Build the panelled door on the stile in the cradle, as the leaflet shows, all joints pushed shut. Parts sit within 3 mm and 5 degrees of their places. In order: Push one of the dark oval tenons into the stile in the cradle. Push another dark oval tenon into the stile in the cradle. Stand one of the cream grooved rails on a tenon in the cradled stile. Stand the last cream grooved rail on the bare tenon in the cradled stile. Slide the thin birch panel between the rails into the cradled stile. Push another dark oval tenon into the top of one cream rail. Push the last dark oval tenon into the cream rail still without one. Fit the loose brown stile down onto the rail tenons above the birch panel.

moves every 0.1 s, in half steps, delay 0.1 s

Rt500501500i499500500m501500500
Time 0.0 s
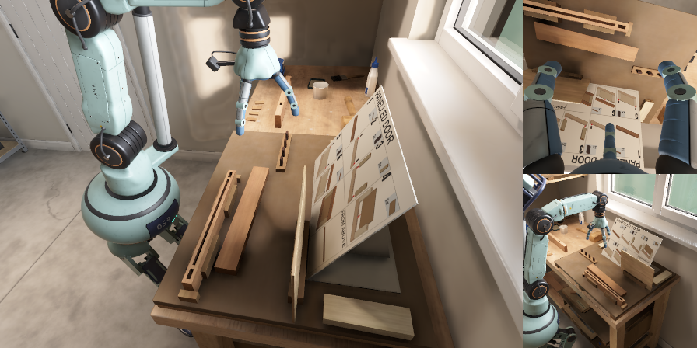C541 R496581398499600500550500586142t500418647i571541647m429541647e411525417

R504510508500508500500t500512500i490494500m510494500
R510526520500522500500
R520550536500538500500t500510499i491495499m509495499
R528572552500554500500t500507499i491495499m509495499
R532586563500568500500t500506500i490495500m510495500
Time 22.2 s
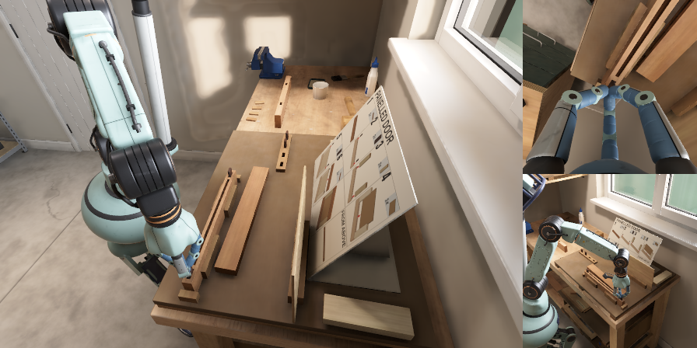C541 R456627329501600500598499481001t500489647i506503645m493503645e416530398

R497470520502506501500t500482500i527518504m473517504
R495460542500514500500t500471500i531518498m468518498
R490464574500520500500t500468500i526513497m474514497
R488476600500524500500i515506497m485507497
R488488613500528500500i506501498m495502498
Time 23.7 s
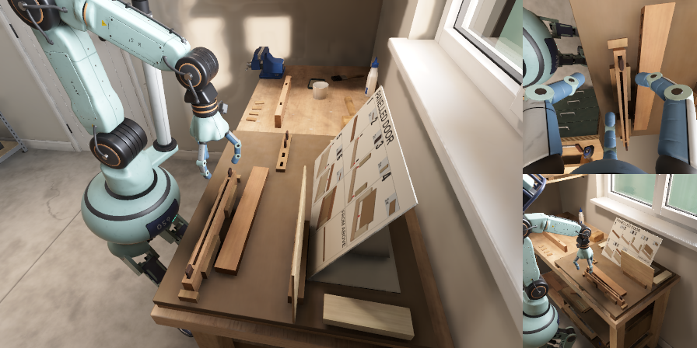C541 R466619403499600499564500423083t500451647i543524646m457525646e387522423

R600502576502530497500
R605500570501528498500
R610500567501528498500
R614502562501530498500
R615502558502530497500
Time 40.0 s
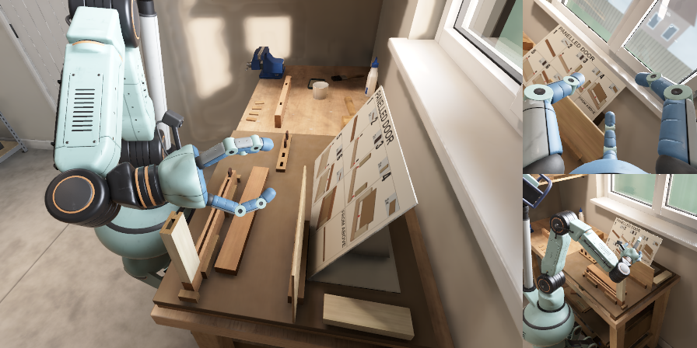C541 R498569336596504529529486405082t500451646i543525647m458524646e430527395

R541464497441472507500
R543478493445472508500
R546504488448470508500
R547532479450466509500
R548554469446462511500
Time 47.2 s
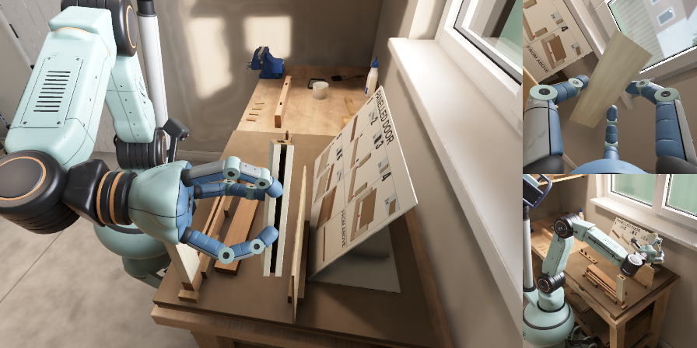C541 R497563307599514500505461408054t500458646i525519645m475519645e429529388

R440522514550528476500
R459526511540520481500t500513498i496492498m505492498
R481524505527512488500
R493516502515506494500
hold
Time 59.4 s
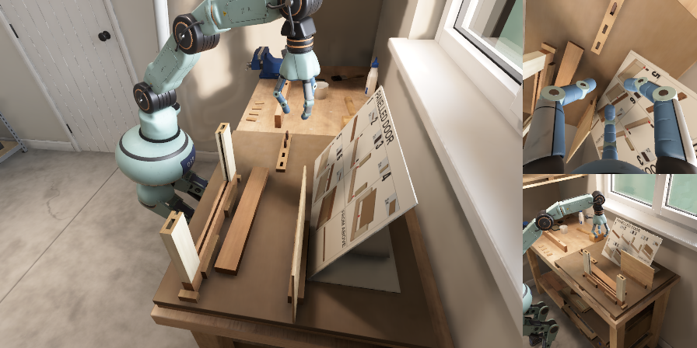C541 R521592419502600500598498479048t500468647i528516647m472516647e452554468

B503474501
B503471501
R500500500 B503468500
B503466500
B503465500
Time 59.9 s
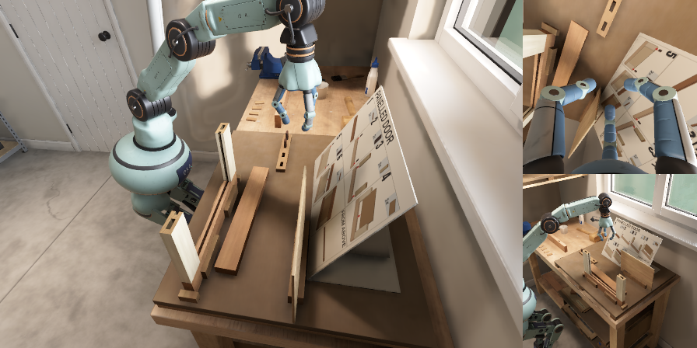C541 R520593404502600500598498479048t500468647i528516647m472516647e451554453

B503464500
B504463501
B504461501
B504461500
B504463500
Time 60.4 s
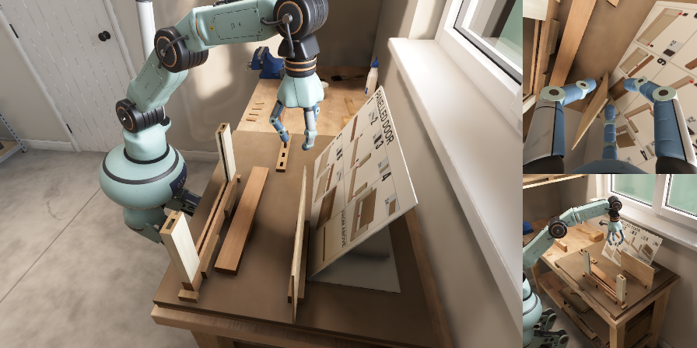C541 R518592384502600500598498480048t500468647i528516647m472516647e449554433

B503463500
B503463501
B503465501
B503467500
B503469500
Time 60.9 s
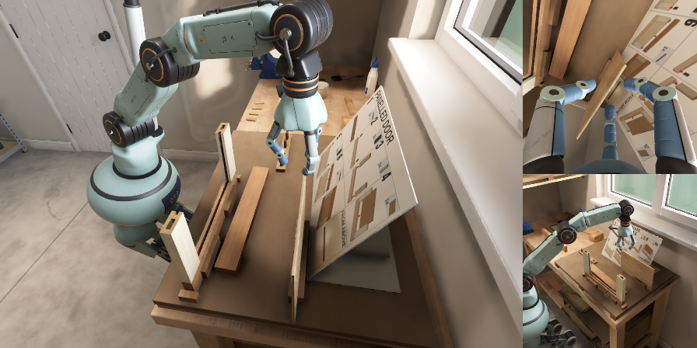C541 R516593364502600500598498480048t500468647i528516647m472516647e447554413

B503472500
B503474500
B502477500
B502480501
B502483501
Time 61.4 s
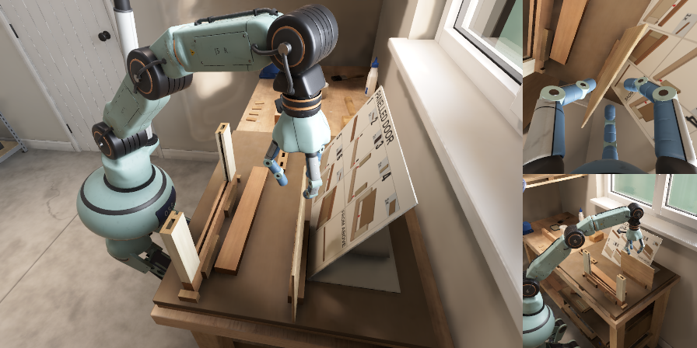C541 R515593348502600500598498480048t500468647i528516647m472516647e445554398

B501486500
B501490500
B501494500
hold
hold
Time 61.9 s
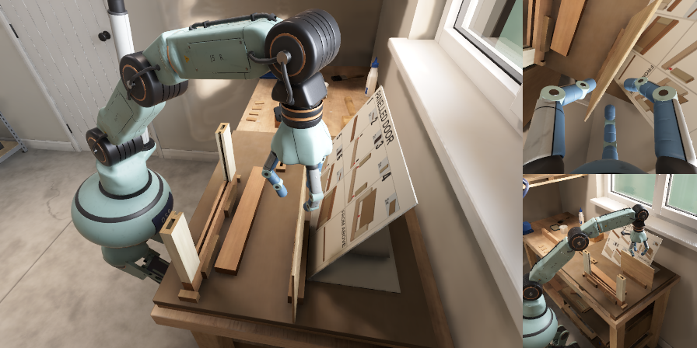C541 R514593342502600500598498480048t500468647i528516647m472516647e445554391

hold
hold
hold
R503520500
R503540500500498500500
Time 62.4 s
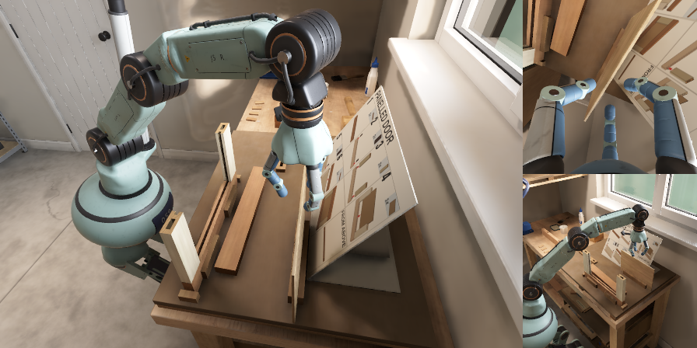C541 R514593342502600500598498480048t500468647i528516647m472516647e445554391

R503552500
R504560498
R504572498
R503580500
R502582501
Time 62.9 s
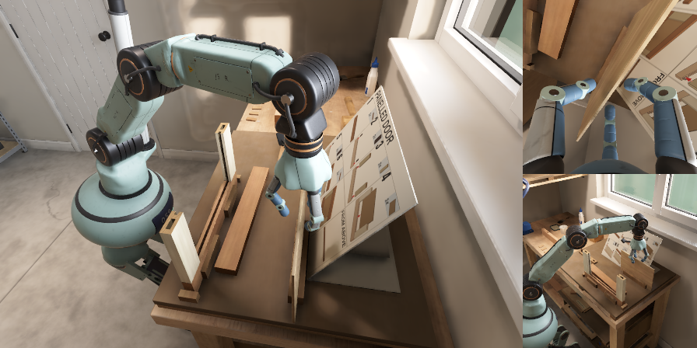C541 R515608342502600500598498481048t500468647i528516647m472516647e443551393

R503572500
R501554498
R500536500
R500524500
R500518500
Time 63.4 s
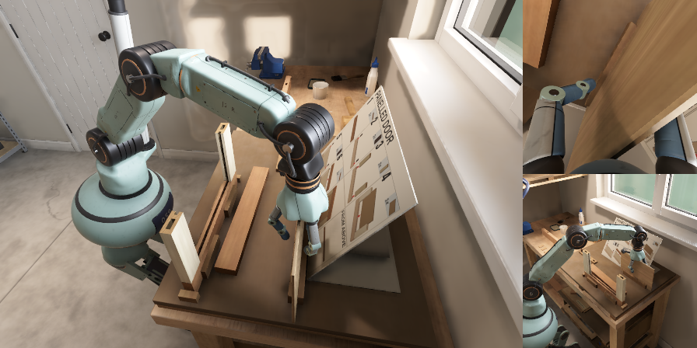C541 R515625342502600500598498481048t500468647i528516647m472516647e444552393

R500510500
hold
Rt500506500i495497500m505497500
hold
Rt500506500i495497500m505497500
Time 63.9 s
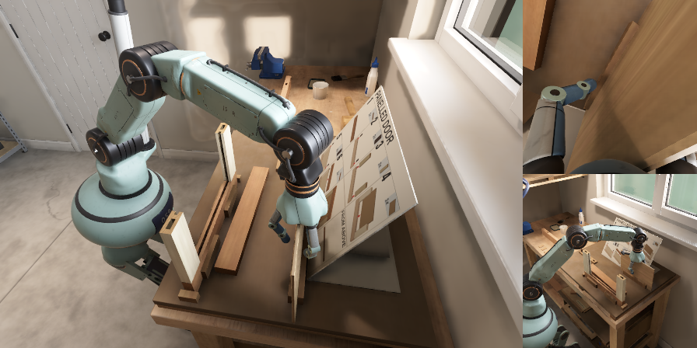C541 R515627342502600500598498481043t500471647i526515647m474515647e444552393

Rt500506500i495497500m505497500
Rt500506500i495497500m505497500
Rt500506500i495497500m505497500
Rt500506500i495497500m505497500
Rt500506500i495497500m505497500
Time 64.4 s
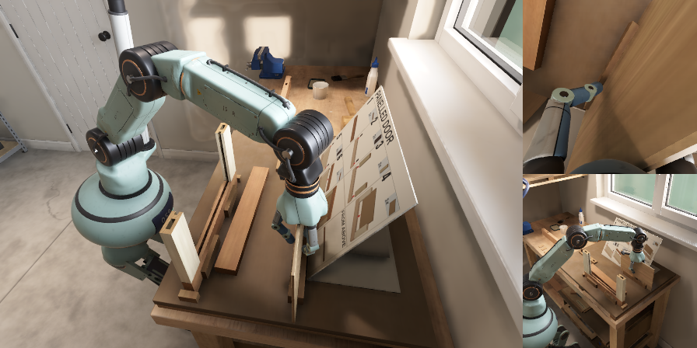C541 R515627342502600500598498481026t500480647i518511647m482511647e444552393

Rt500506500i495497500m505497500
Rt500506500i495497500m505497500
Rt500506500i495497500m505497500
Rt500506499i495497499m505497499
Rt500501499i499499499m506496499
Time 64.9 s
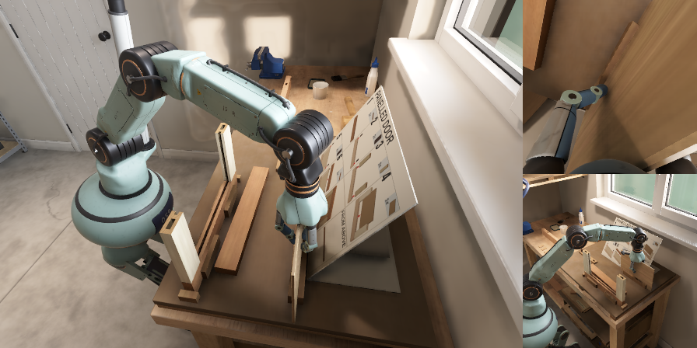C541 R515627342502600500598498481011t500488648i512507647m488507648e444552393

Rm506496499
hold
Rm506495499
Rt500515492i484490490m516489488
Rt500527483i470482476m529481473
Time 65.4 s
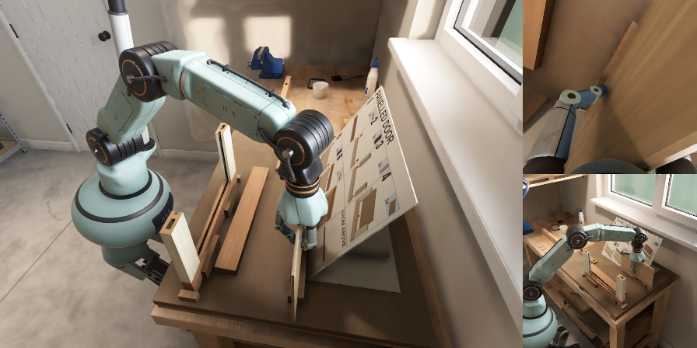C541 R515627342502600500598498481007t500487647i511507646m493506648e444552393

Rt500535474i464478464m535476459
R500502500m533477462
Rt500533475m534477461
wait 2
R500478500
R500454500
R496438502
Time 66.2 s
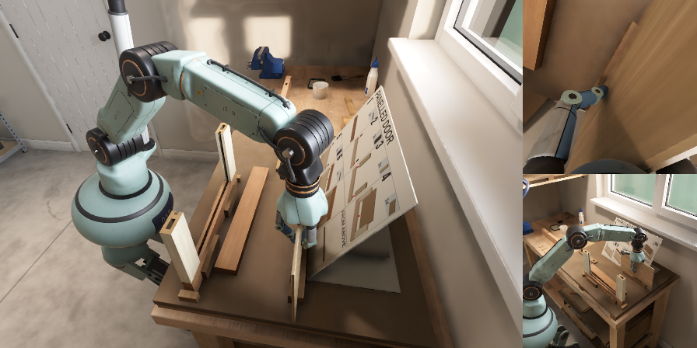C541 R515626342502600500598498480000t500490646i506505644m497505646e444552393

R489430507
R470420515
R449412526
R432412535500500503500
R423414539
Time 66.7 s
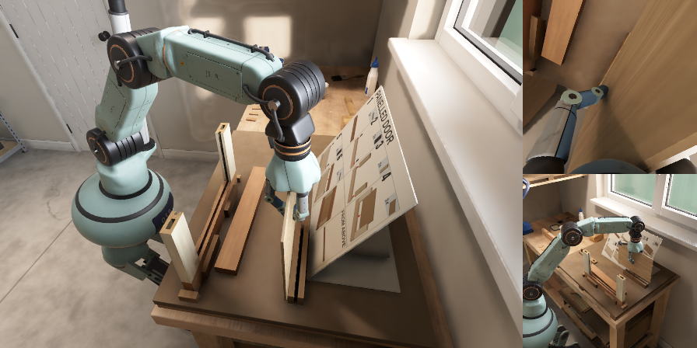C541 R509606345502600500598498481000t500490646i506505644m497505646e438545397

R419416541
R418420542
R416420546
R414422544
R415428543500498503500
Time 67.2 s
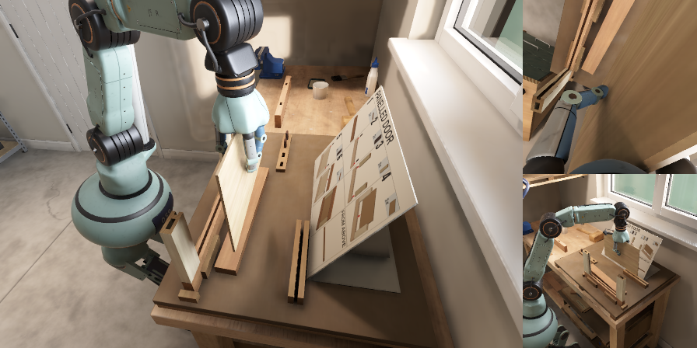C541 R487583356502600499598498481000t500490646i506505644m497505646e419530411

R418434542
R432454535
R445474528
R462502519
R479520511
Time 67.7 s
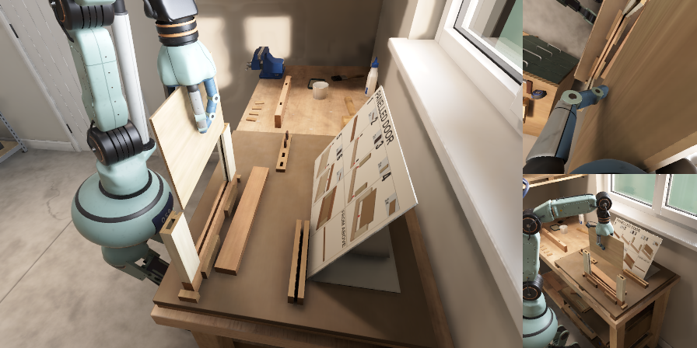C541 R467569366501600499598499481000t500490646i506505644m497505646e404524424

R492516504
R499506502502500501500
hold
hold
R502500497504504501500
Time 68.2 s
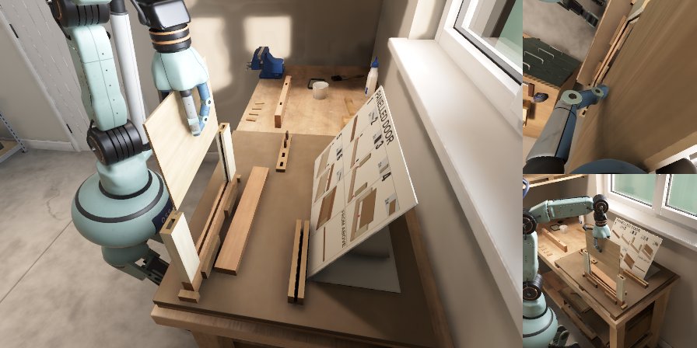C541 R465572368500600500598500482000t500490646i506505644m497505646e401523427

R504502495507506501500
R504502495504504501500
hold
R499498502
hold
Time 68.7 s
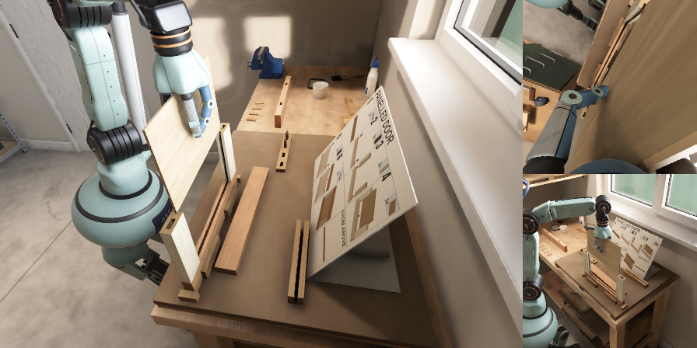C541 R465573367500600503598501479000t500490646i506505644m497505646e403524425

hold
R499496502501500498500
hold
R497500500
R498506499
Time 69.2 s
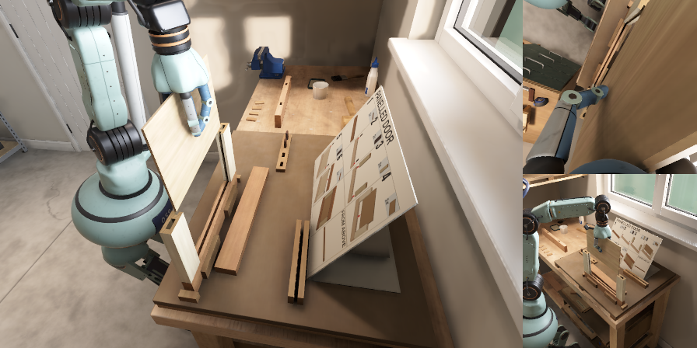C541 R465572367501600504598500479000t500490646i506505644m497505646e403524425

R500510500
R500510500
R500506497
R499502494
R500504497497500500500
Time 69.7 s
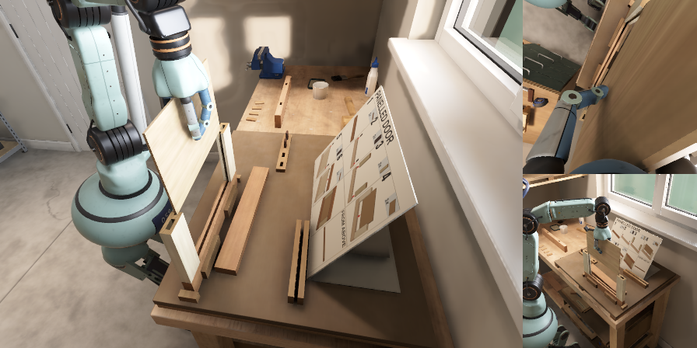C541 R465574367501600504598500479000t500490646i506505644m497505646e403524425

R500508503494500501500
R499510507
R499510504
hold
hold
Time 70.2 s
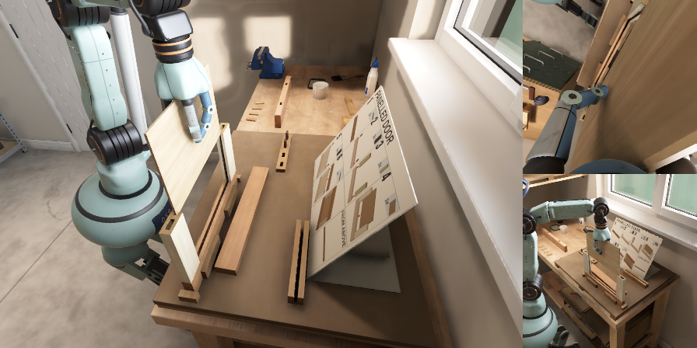C541 R465576368500600501598500479000t500490646i506505644m497505646e401523427

hold
R500512500
R500524500
R501534498
R501544498
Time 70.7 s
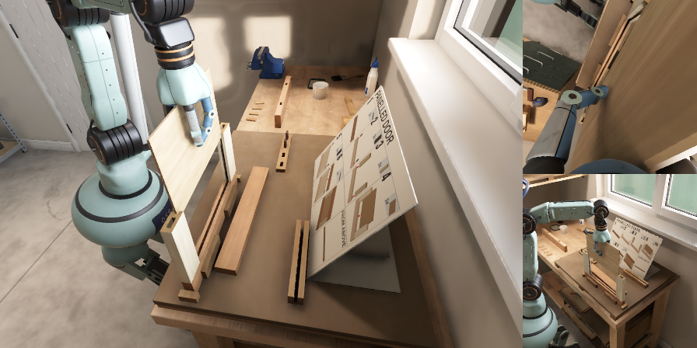C541 R465579368500600501598500479000t500490646i506505644m497505645e401523427

R500546497
R500540497
R500526497
hold
hold
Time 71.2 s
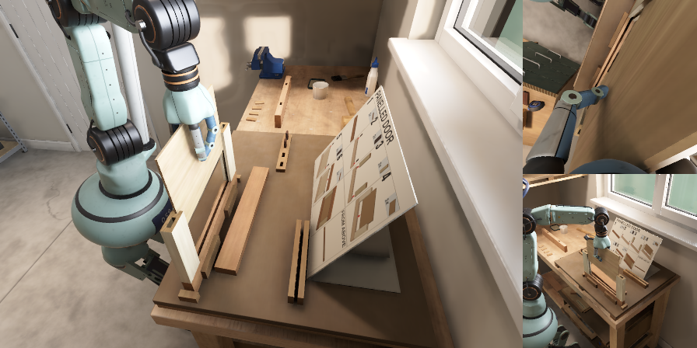C541 R465588368500600501598500479000t500490646i506505644m497505645e401523427

hold
R500514497
R501524496
R501530496
R501534496500502500500
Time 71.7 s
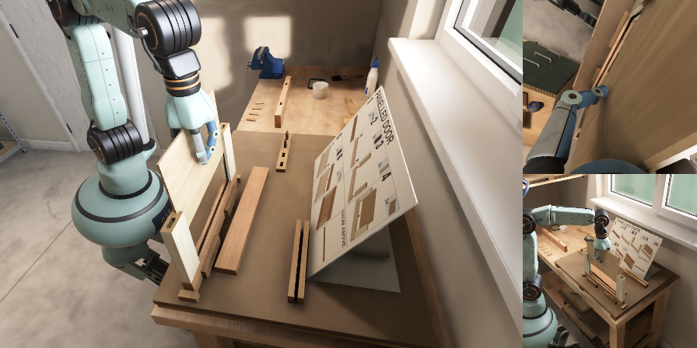C541 R465591368500600501598500479000t500490646i506505644m497505645e401523427

R500542497
R501552498
R502562501
R500566500
R500562500
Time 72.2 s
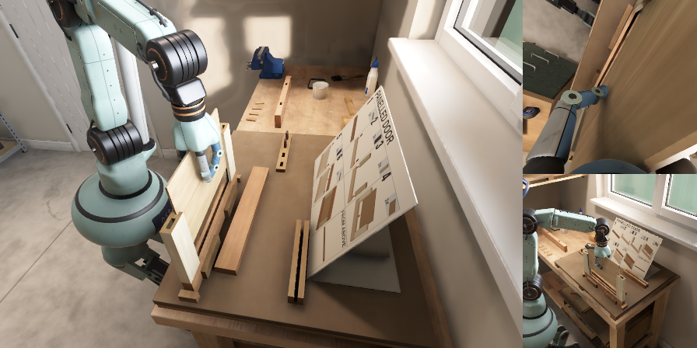C541 R465604368500600500597500478000t500490646i506505644m497505645e402524426

R500552500500500500500
R500532500
hold
hold
hold
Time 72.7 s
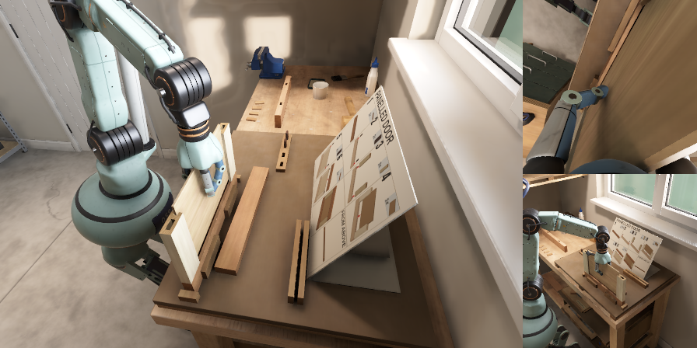C541 R465613368500600501597500478000t500490646i506505644m497505646e404524424

R502506501
R502512501
R502516501
R502516501
R502516501
R500514500
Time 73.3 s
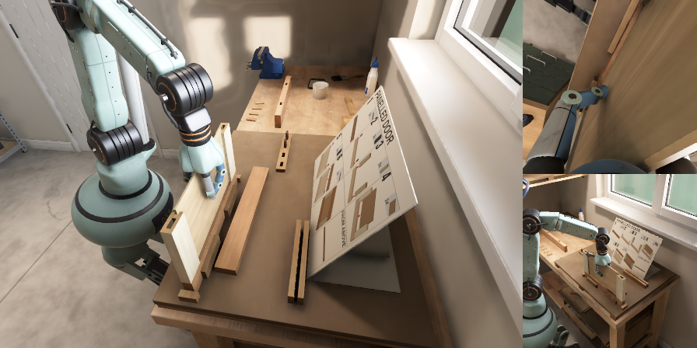C541 R465616368500600501597500478000t500490646i506505644m497505645e405524424

hold
R501510498
hold
R500510500
hold
R500506503
R502504507
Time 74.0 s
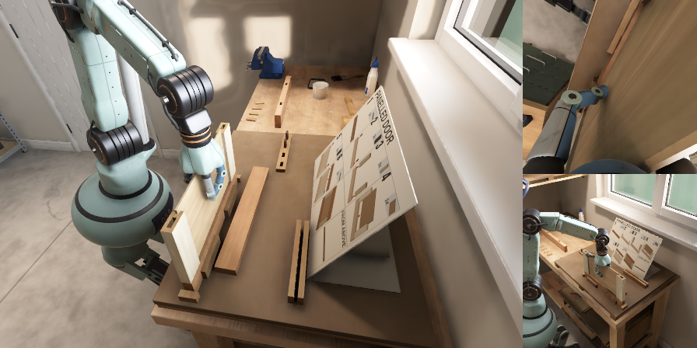C541 R465616368500600500597500478000t500490646i506505644m497505645e405524423

hold
R502510504
R500514500
R500516497
R499514494504500501500
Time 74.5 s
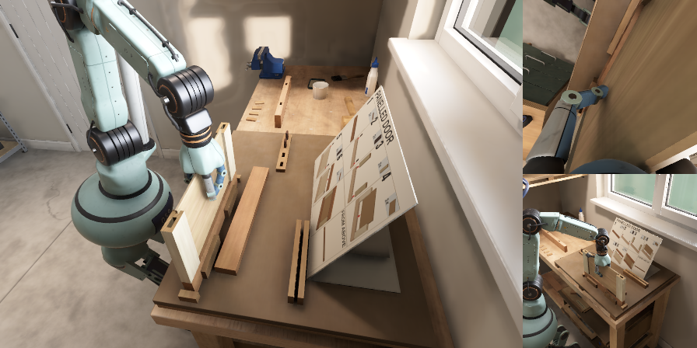C541 R465616368500600501597500478000t500490646i506505644m497505645e405524423

R498510493506500499500
R498510493504500498500
R499510494
hold
hold
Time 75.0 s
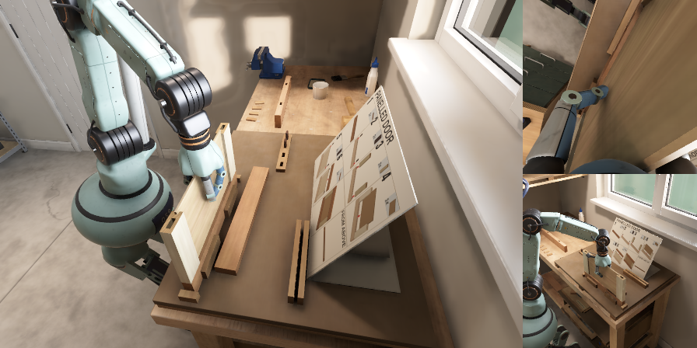C541 R465617368500600503597500478000t500490646i506505644m497505645e405524423

R499518494
R499526494
hold
R499526494504500501500
hold
hold
